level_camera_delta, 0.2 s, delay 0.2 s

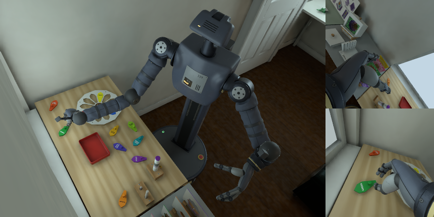R -415 1250 827, -32 95 -3, -36 -9 93, 25, tips 15 27 124, 24 67 126, 6 67 125, -10 40 66, -22 39 59. L 320 870 352, -89 45 11, -6 -35 94, 96, tips 15 12 123, 21 -106 124, 4 -106 125, -13 -107 122, -28 -104 102. Base. Camera 1317, 10 78 61, 99 -12 0

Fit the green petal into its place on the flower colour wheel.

R483508486498491505499t500500500i500500500m500500500r500500500l500500500 L500500500
